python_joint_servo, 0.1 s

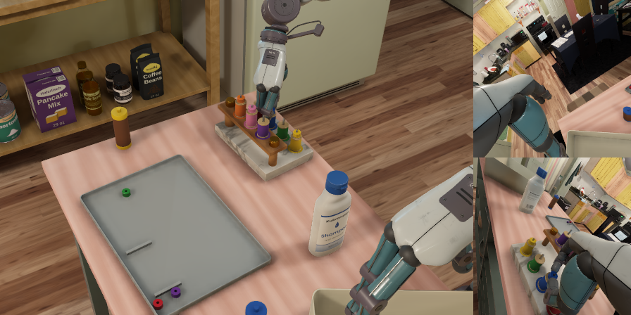R joints 87 105 -100 110 129 -37 -69, 421 -574 951, 6 5 -100, 71 70 8, 5, tips 24 39 133, 27 73 136, 9 55 81. L joints 105 46 -63 112 66 -97 58, 687 157 1330, 0 0 -100, -100 0 0, 119, tips 22 14 152, 30 -130 154, 6 -130 154. Torso joints 533. Base. Camera 1052 411 1886, -35 -64 -68, -88 47 2
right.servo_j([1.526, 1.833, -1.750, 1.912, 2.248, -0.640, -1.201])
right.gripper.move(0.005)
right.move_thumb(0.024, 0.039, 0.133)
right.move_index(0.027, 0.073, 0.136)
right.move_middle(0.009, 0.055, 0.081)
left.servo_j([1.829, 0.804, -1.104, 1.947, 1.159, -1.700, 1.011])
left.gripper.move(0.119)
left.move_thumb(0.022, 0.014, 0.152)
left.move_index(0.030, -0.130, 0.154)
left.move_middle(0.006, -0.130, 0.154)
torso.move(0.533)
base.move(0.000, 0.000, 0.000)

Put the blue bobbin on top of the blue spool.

right.servo_j([1.525, 1.829, -1.756, 1.911, 2.250, -0.632, -1.206])
right.gripper.move(0.000)
right.move_thumb(0.025, 0.042, 0.131)
right.move_index(0.027, 0.069, 0.134)
right.move_middle(0.009, 0.054, 0.082)
